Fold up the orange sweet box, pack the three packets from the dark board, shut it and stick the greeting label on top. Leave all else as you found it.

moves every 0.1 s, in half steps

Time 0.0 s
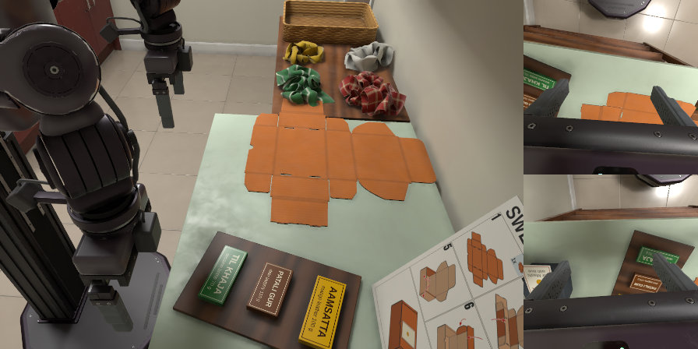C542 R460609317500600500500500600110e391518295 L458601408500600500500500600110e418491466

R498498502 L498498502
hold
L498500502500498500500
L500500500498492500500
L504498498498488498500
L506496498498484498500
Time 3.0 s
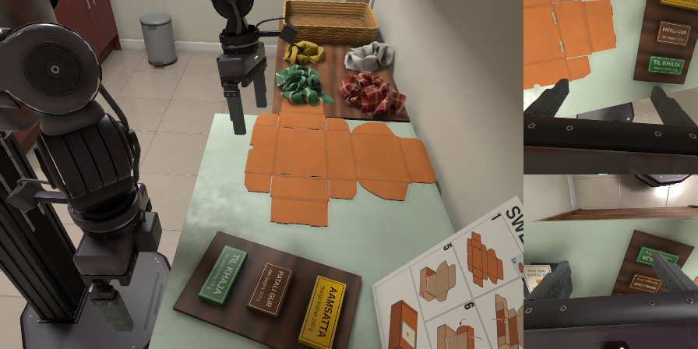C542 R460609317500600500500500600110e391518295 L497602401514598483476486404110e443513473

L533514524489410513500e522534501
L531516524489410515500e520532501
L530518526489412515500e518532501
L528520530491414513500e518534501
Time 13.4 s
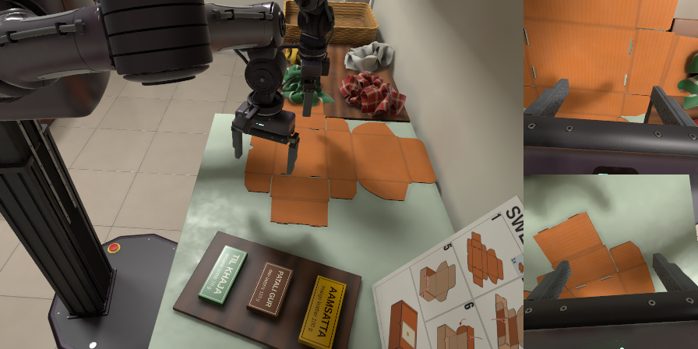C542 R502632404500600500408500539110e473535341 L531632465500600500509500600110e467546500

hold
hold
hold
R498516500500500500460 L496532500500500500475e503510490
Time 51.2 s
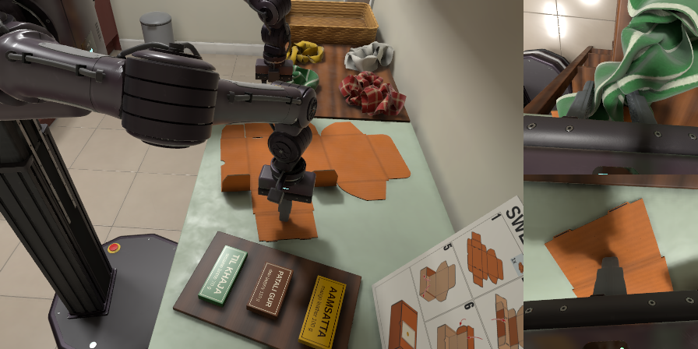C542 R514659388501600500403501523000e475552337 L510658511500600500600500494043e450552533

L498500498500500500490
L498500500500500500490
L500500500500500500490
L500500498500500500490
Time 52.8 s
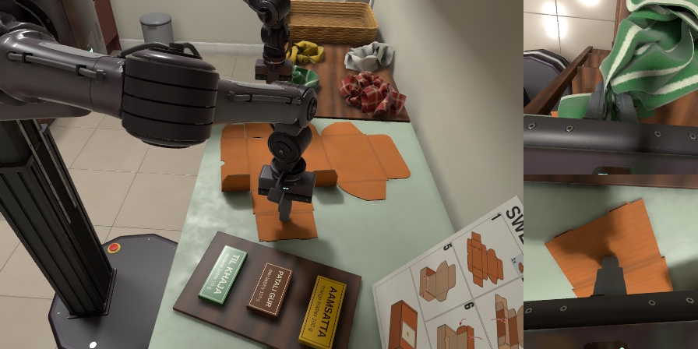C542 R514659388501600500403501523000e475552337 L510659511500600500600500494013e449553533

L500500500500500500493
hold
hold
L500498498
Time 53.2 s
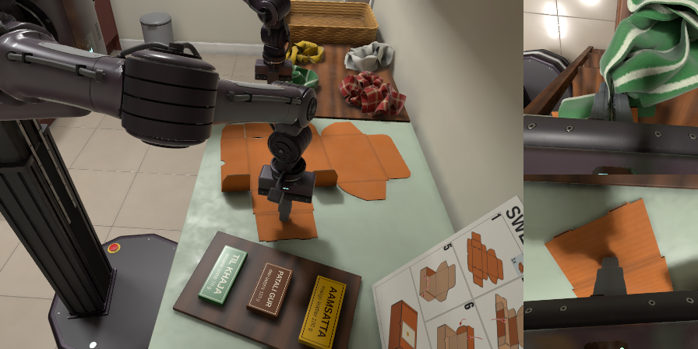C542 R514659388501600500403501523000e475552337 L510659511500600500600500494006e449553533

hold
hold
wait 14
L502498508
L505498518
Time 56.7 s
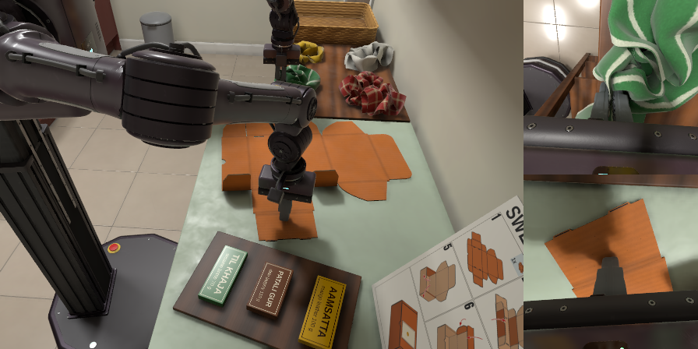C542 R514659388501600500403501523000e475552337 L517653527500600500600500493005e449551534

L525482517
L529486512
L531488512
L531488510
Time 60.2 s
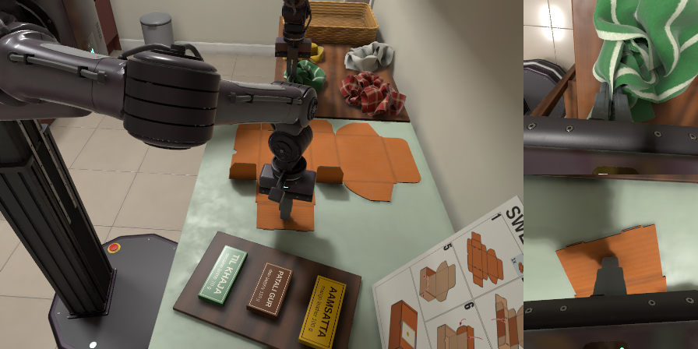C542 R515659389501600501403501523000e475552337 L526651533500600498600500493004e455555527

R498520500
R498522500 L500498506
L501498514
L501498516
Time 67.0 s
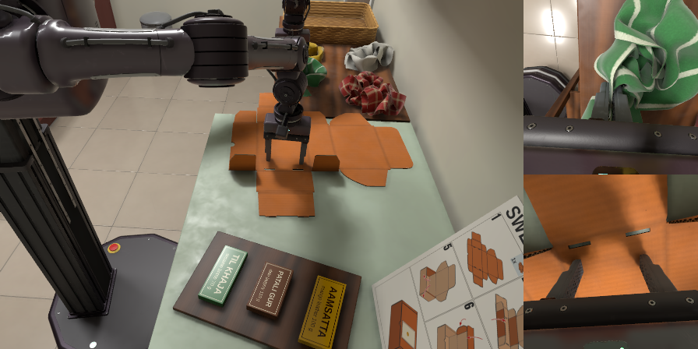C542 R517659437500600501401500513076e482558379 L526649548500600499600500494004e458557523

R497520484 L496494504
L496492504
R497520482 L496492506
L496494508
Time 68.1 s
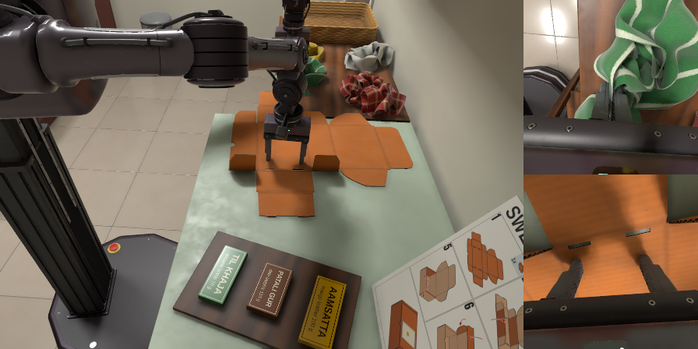C542 R517659437500600502401500513076e482558378 L526649549500600498600500493004e458557523

R497514486 L499508490
R497512488 L499512484
R498508492 L499514480502500500500
L499514478
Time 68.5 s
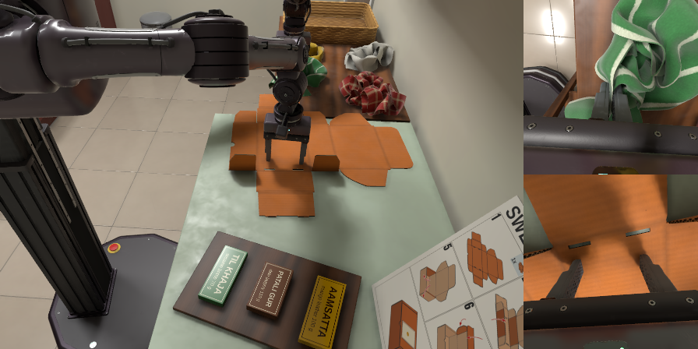C542 R517659437500600501401500513076e482558379 L526651547500600499600500494004e458558523

R498506492 L499512478
R500494492500500498500 L497506486
R505482490502500498500
R527480488502498500500
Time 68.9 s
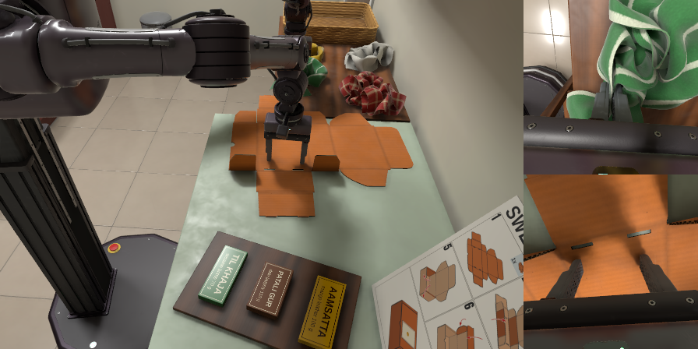C542 R517658437501600501401501513075e482557377 L527653544499600500600501494004e458559523

R545490481498496500500e500494528
R541502484
R529508488
R514512491
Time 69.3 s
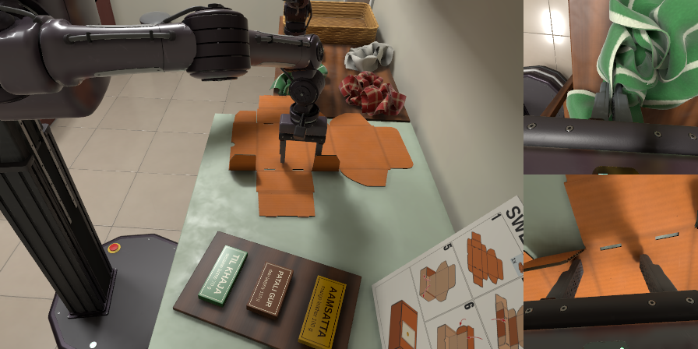C542 R526657434500600500401500511075e482556381 L527653544500600500600500494004e458559523

R502514494
L494498494
R496504496
hold
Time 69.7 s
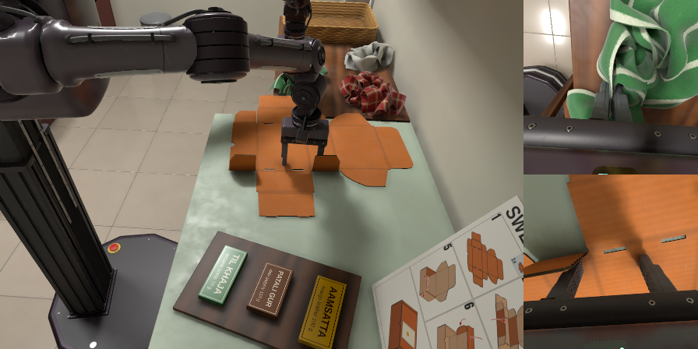C542 R527659433500600500401500511075e482558381 L527653544500600500600500494004e458559523

hold
L496498496
hold
R498504492
R497504484
R495504478
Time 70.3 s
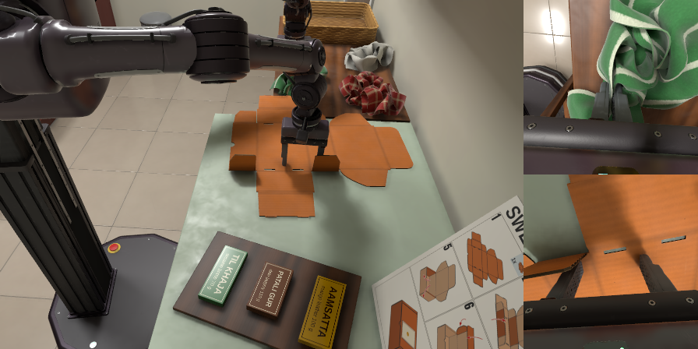C542 R527659433500600500401500511075e482558380 L527653544500600500600500494004e458559523

R495504476
R497504476
R497504480
R497504484
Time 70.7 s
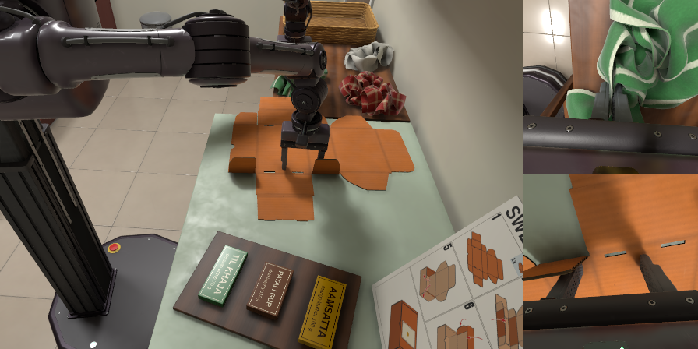C542 R527659429500600501401500511075e483557377 L527653544500600500600500494004e458559523

R497504484
R497504484
R497504484
R497504482
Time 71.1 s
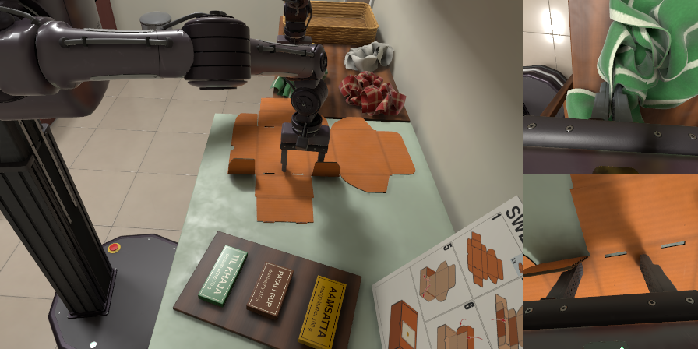C542 R527659427500600501401500511075e483557375 L527653543500600499600500494004e458559523

R497504482
R497504482
R497504480
R497504480
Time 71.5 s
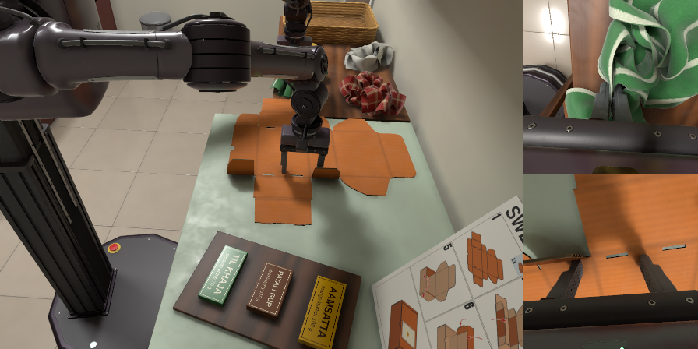C542 R526659426500600501401500511075e483556372 L527653543500600499600500493004e458559523

R497504478
R497504478
R497504478
R497504480
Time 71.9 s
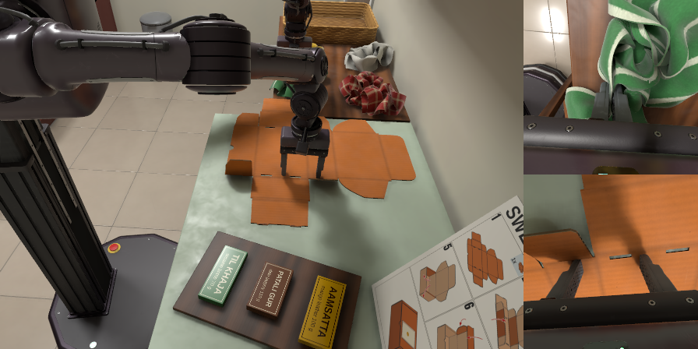C542 R526659424501600502401500510075e483556370 L527653543500600498600500493004e458559523

R497504482496502500500
hold
hold
hold
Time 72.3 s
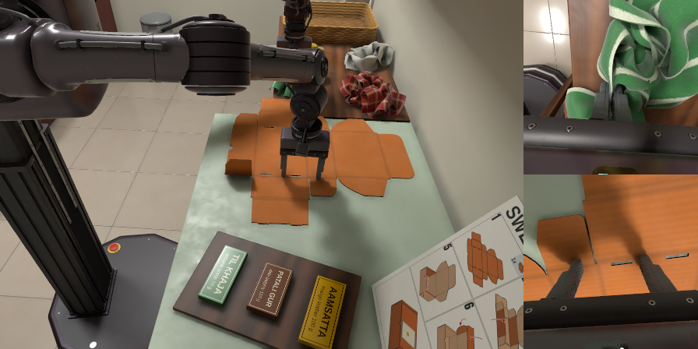C542 R526659422500600501401500510075e483556370 L527653543500600499600500493004e458559523

hold
hold
R498508492
R498512492
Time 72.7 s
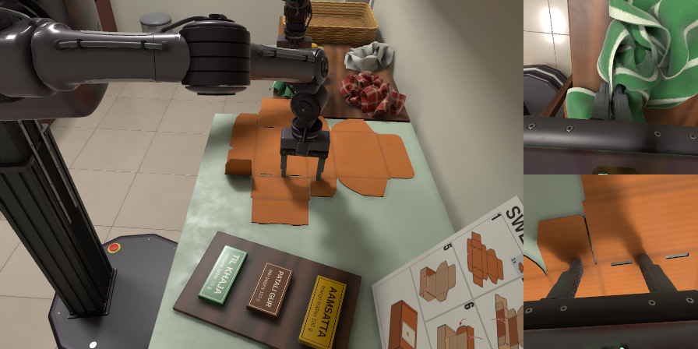C542 R526659422500600501401500511076e483556370 L527653543500600499600500493004e458559523

R498516492
R498518494
L496500504
R498520494 L498500508
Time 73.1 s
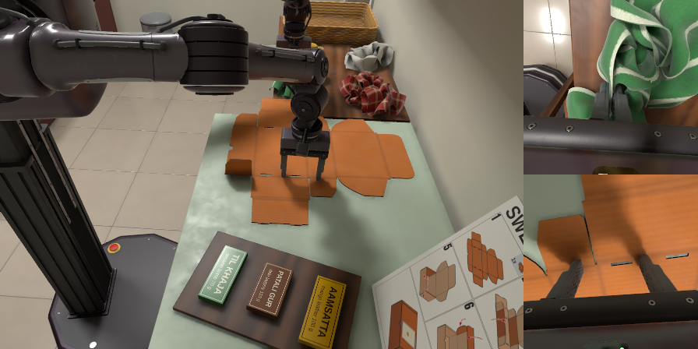C542 R526659422500600501401500511076e483556371 L527653543500600499600500493004e458559523

L499498510
L499498510
L497500512
L497498514
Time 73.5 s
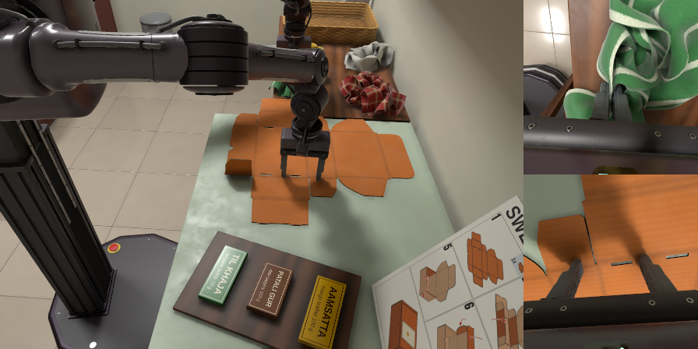C542 R526659422500600501401500511076e483556371 L527653544500600498600500493004e459560522

L499498514
L499498514
L497498516
L497496518
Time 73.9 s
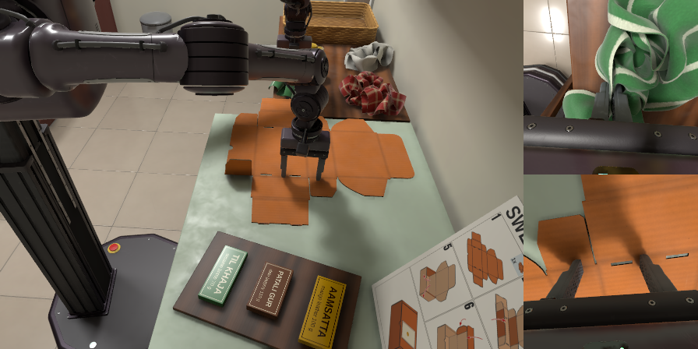C542 R526659422500600501401500511076e483556371 L527653544500600498600500493004e459561521

R498520492 L497496520
L495498520
L495498520
L495498522
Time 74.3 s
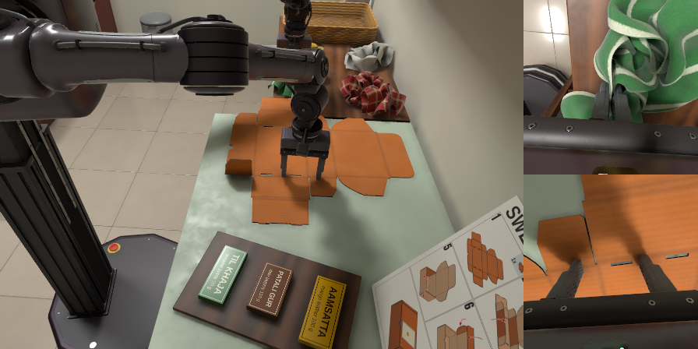C542 R526659423500600501401500510076e483556371 L527653545500600497600500493004e460561520

L497498522
L495496522
L495496520
hold
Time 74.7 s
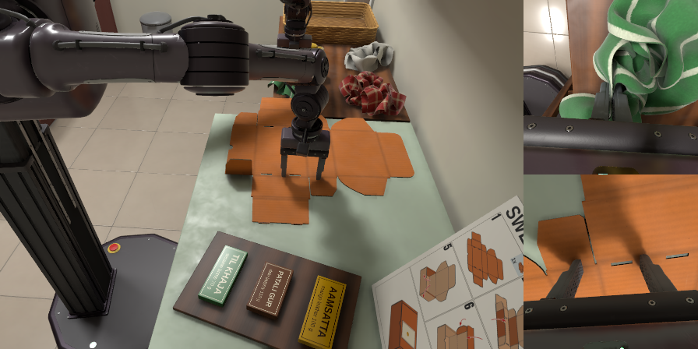C542 R526659423500600501401500510076e483556371 L527653547500600498600500493004e460562519

hold
hold
hold
R497522488
R497526486
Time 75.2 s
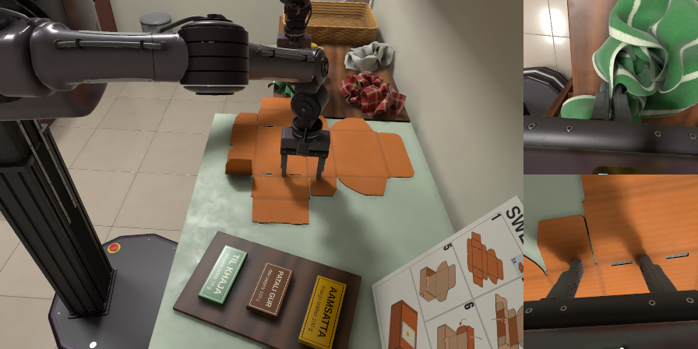C542 R526659423500600501401500510076e483556371 L527653548500600498600500493004e460562519

R497530484
R497534482
L497498510
L497498512
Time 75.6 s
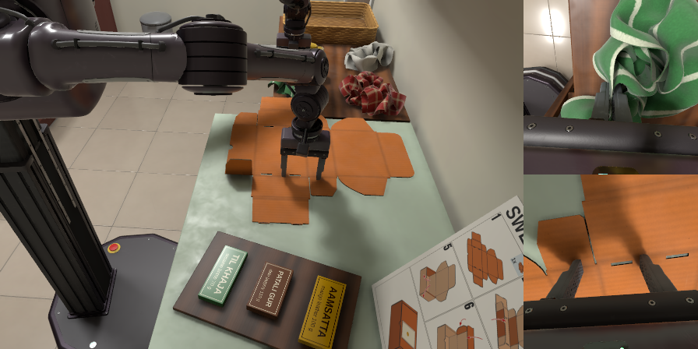C542 R526659423500600502401500510076e483557371 L527653548500600498600500493004e460563519

L499496512
L499496514
L499496514
L497496514
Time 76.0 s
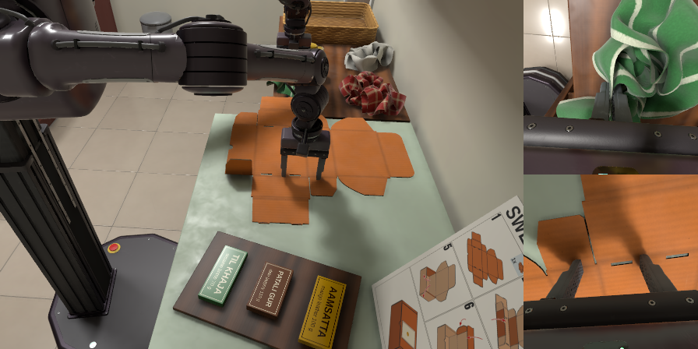C542 R526659423500600502401500510076e483557370 L527653549500600498600500493004e461564517

L497496516
L497496518
R497534480 L499498514
L499498514
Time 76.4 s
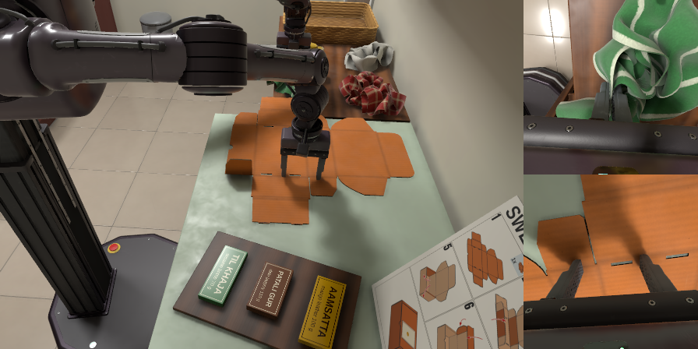C542 R526659423500600502401500510076e483557370 L527653550500600498600500493004e461564517

L497496516
L497496518
L497496518
L497496518
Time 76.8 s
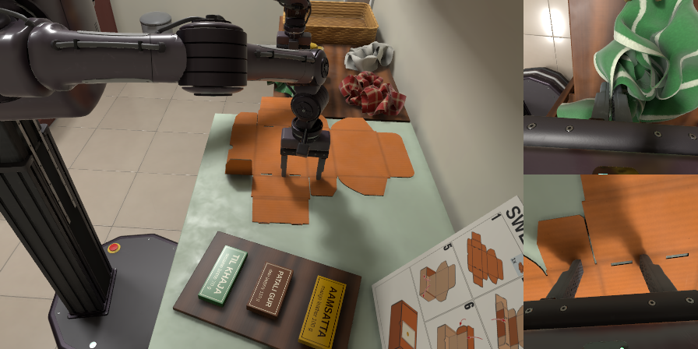C542 R526659423500600502401500510076e483557370 L527653551500600497600500493004e461565516

L497496518
L497496520
hold
hold
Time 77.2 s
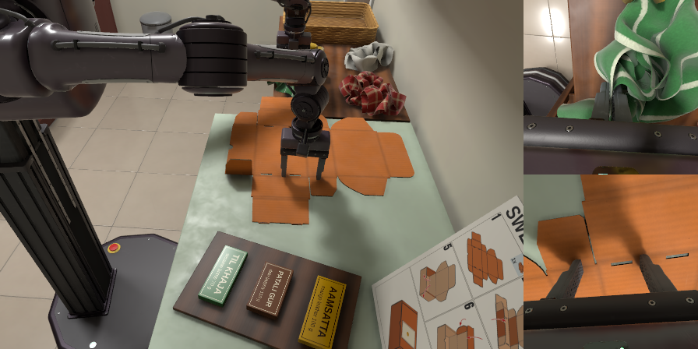C542 R526659423500600502401500510076e483557370 L527653551500600497600500493004e462566516

hold
L496496502
R497532480 L495496486
R497522486496500498500 L495494476
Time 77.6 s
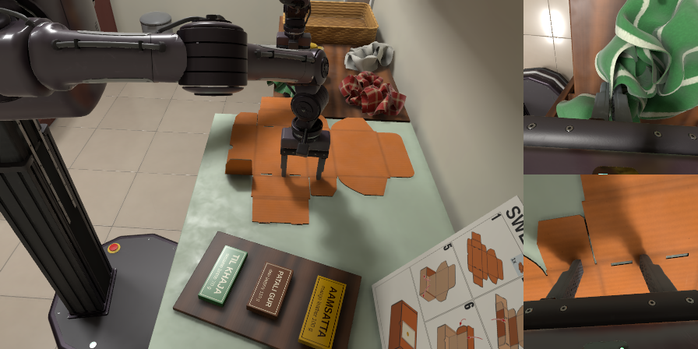C542 R526659423500600502401500510076e483557370 L527653550500600498600500493004e461564518

R498508492498500498500 L496492468
R496492504500500498500 L500484460
R497476516502500498474 L499478452
R498462532506500498500 L497470450
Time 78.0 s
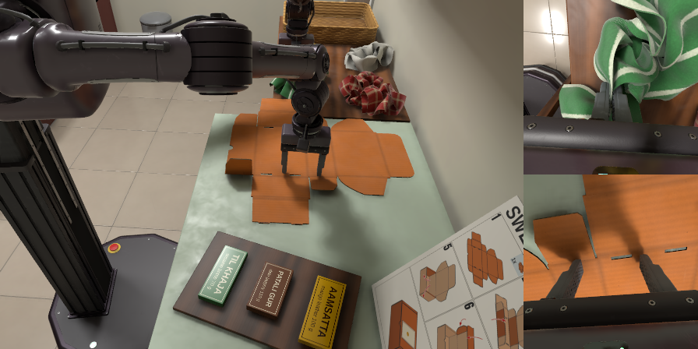C542 R527656425501600503401500510075e483555370 L528650540499600500600501494004e458558523

R495458546510500499500e499484520 L495470456
R488466563524498499500e500490496 L496482472
R484476577540496498500
R485480581548496495500
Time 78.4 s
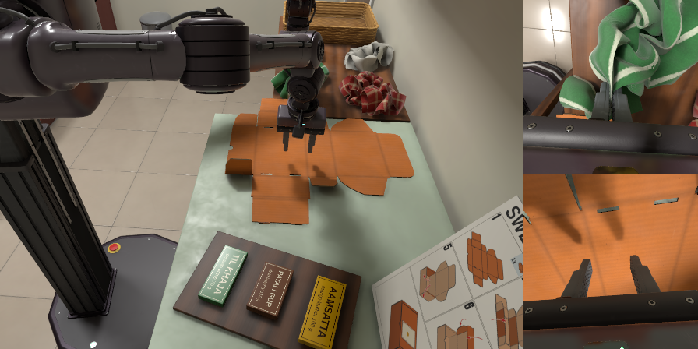C542 R524649441502597524400500508050e483554367 L528647536500600500600500494004e457555524

R483480583550496495500
R481478583550496497500
R480478577548496497500
R487486547530498496500
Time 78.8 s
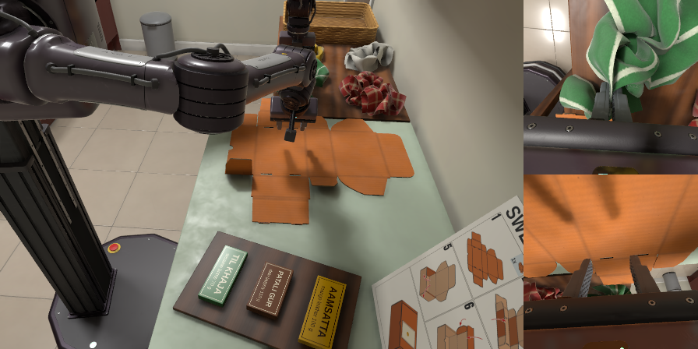C542 R521645457503585553400500506050e482562358 L528647536500600500600500494004e457555524

R495494512 L496498496
R498498500504498500500 L496498496
hold
hold
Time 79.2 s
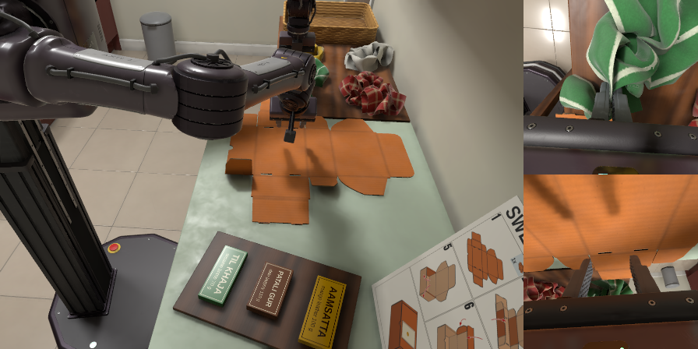C542 R521644459503582557400500505050e481563356 L528647536500600500600500494004e457555524

hold
hold
R496500496 L494498496
R496500492 L492498494
hold
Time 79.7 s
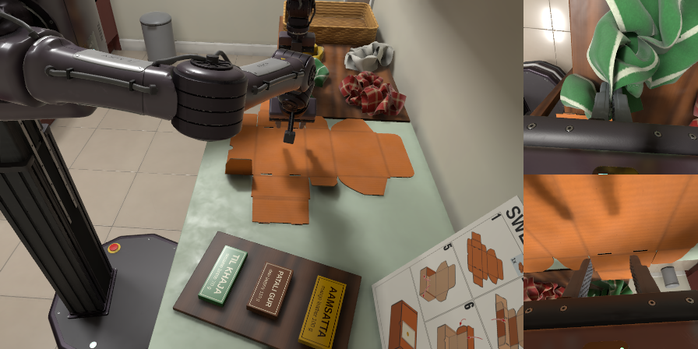C542 R520645458503582557400500505050e481563356 L528647536500600500600500494004e457555524

R498498496
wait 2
R498498498
L496498496
L496498494 B500501500
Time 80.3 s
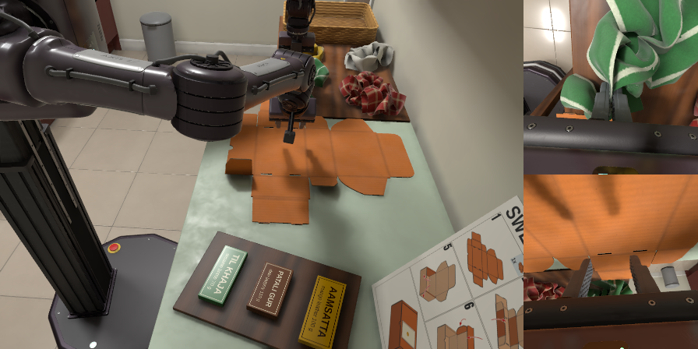C542 R520645458503582557400500505050e481563356 L528647536500600500600500494004e457555524

L495498490 B500503500
L493498488 B501504500
L493498488 B501505500
L495498488 B501506500
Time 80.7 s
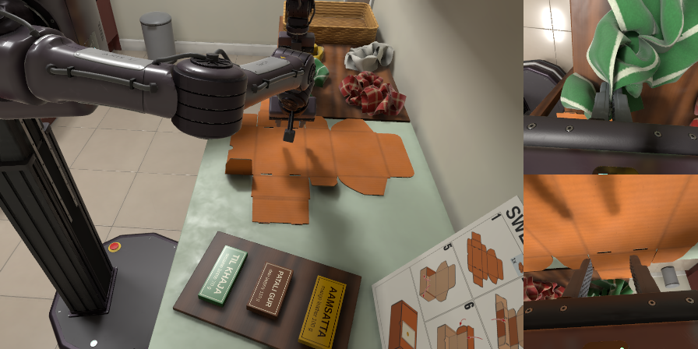C542 R520644459503582557400500505050e481563357 L528647535500600500600500494004e457555527

L495498482 B501508500
L495496480 B502509500
L495496478 B502509500
L495498478 B502510500
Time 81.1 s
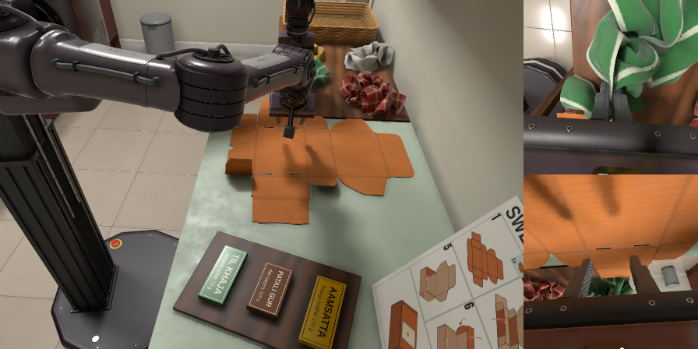C542 R520644463503582557400500505050e482563361 L528647535500600500600500494004e456554531

L494498474 B502511500
L494498472 B502512500
L494498472 B502512500
L494498472 B502513500
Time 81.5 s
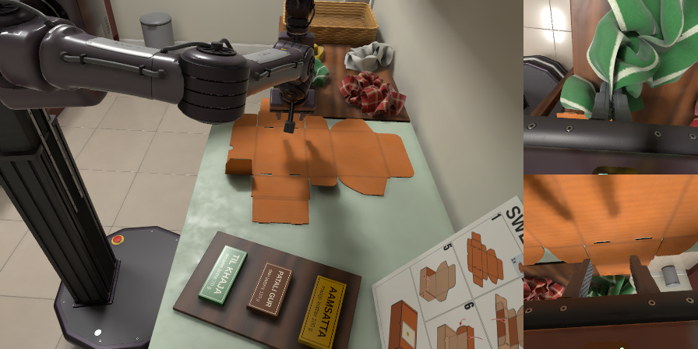C542 R521645468503582557400500505050e482563366 L528647535500600500600500494004e457554536

L494498468 B503514500
L496498468 B503515500
L496498468 B503515501
L494498466 B502516501
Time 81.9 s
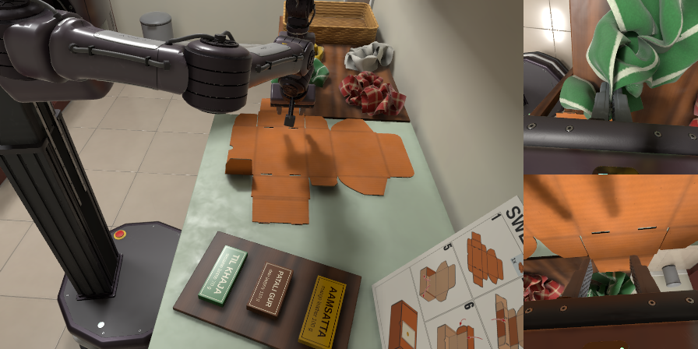C542 R521645474503582557400500505050e482563373 L528647535500600500600500494004e457554543

L494498464 B502516500
L494498464 B503516500
L494498464 B503516500
L494498464 B503516500
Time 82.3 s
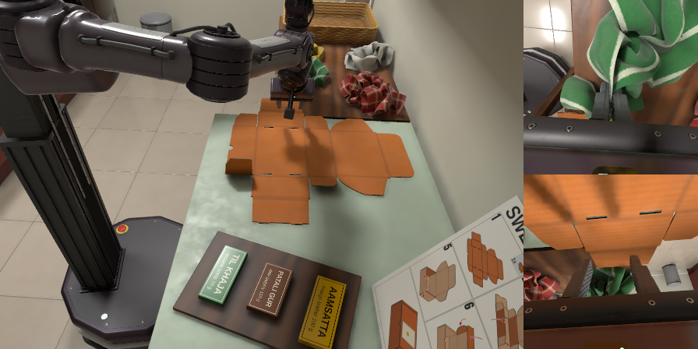C542 R522644482503582557400500505050e483563380 L528647535500600500600500494004e458554549

L494498466 B503517500
L494498466 B503517500
L494498466e511496485 B503516500
L494498466 B503516501
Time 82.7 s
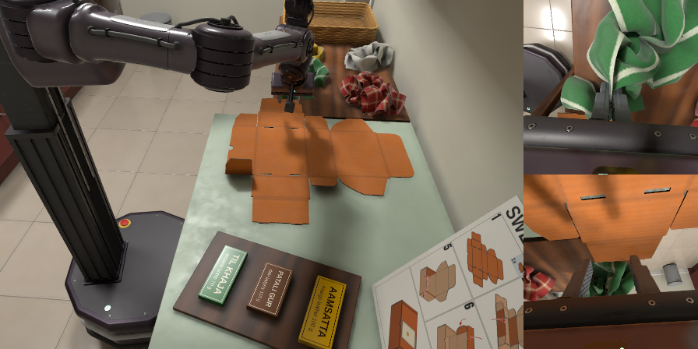C542 R522644490503582557400500505050e483563388 L527647536500600500600500494004e460553555

L496496464 B503516501
L496498466 B502515500
L496498468 B502514500
L494498468 B503514500
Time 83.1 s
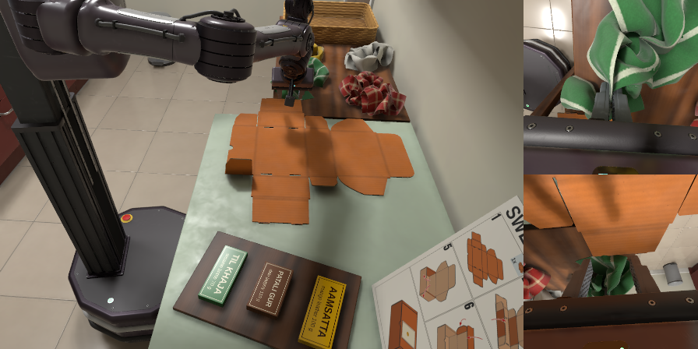C542 R522645497503582557400500505050e484563395 L527647535500600500600500494004e461553560

L494498470 B503514500
L496500474 B502513500
L497498476 B502512500
L495496476 B502511500
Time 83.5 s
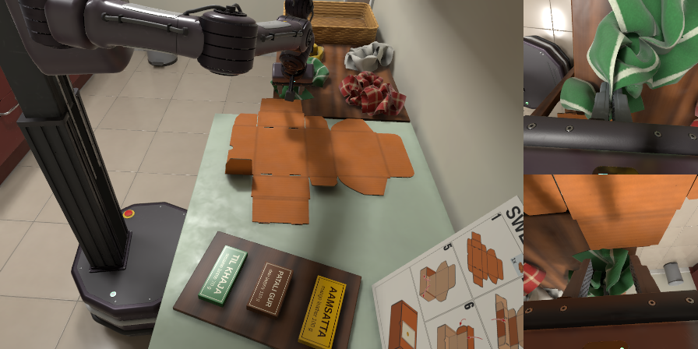C542 R523645503503582557400500505050e484563401 L527647536500600500600500494004e463554564

L495498476 B502511500
L495498478 B502510500
L497498480 B501508500
L497498484 B501507500
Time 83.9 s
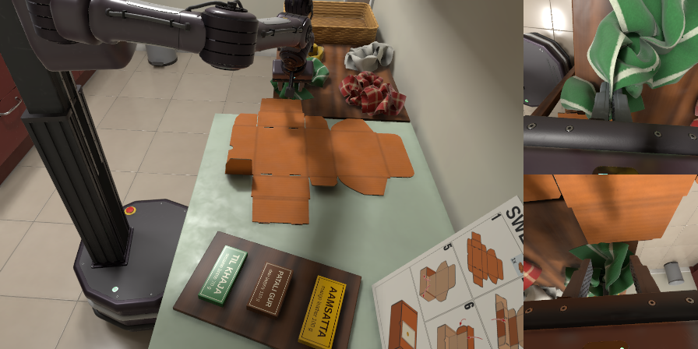C542 R523645507503582557400500505050e484563405 L527647536500600500600500494004e464554566

L497498484 B501507500
L497498488 B501506500
L498498492 B501504500
L496498494 B501503500
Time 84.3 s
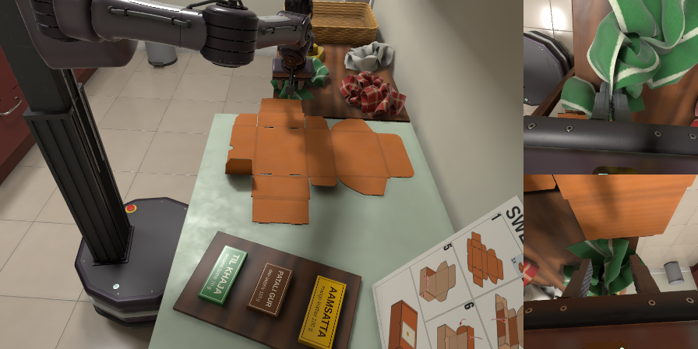C542 R523645510503582557400500505050e485563408 L527647536500600500600500494004e465554568

L496498494
L498498496
hold
hold
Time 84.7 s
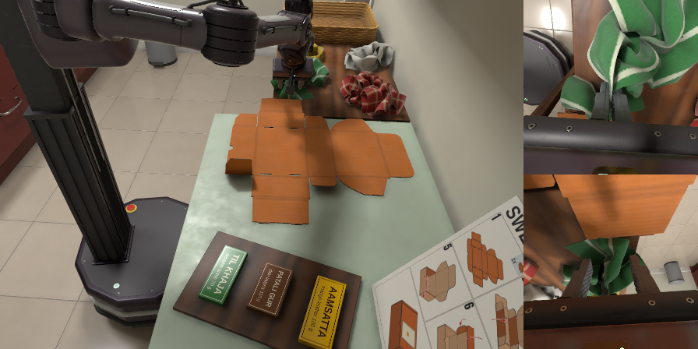C542 R523645510503582557400500505050e485563408 L527647536500600500600500494004e465554568

hold
hold
R498522500
R498544500
